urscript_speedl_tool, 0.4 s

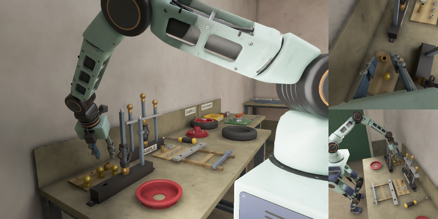R -241 286 787, 3 82 57, 100 -1 -5, 46. Base. Camera 369, 0 15 99, 100 3 0

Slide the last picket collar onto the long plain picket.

speedl(in_tool([-0.002, 0.001, 0.011, 0.00, 0.00, -0.02]), a=5)
rq_move(170)
set_base([0.000, 0.000, 0.000])
